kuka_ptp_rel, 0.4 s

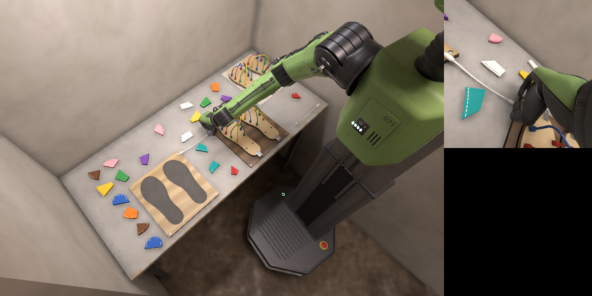R joints -21 36 77 -57 92, 247 -514 26, -6 5 -100, 18 -98 -6, 8, tips 18 30 106, 18 63 108, 6 43 74, -10 40 66. Torso joints 916. Base. Camera 588 102 1105, -28 -41 -87, -84 55 1

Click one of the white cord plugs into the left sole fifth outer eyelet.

PTP_REL {A1 -0.03, A2 0.02, A3 0.15, A4 -0.13, A5 0.02}
GRIP(21.4)
SET_thumb({thumb_x -0.1, thumb_y -14.4, thumb_z 13.0})
SET_index({index_x -3.1, index_y 18.7, index_z 14.3})
